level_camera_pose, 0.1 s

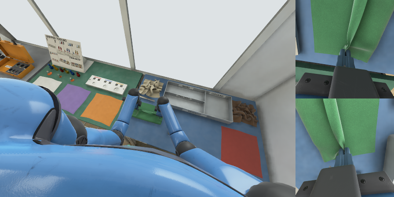R 98 863 355, 0 100 0, 32 0 95, 2. L -95 862 420, 0 100 0, -31 0 -95, 2. Base. Camera 896, 0 86 51, 100 0 0
R525716339500600500532500595002 L476715355500600500469500405002 B500500500

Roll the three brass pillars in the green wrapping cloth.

R525716340500600500532500595000 L477715356500600501469500405000
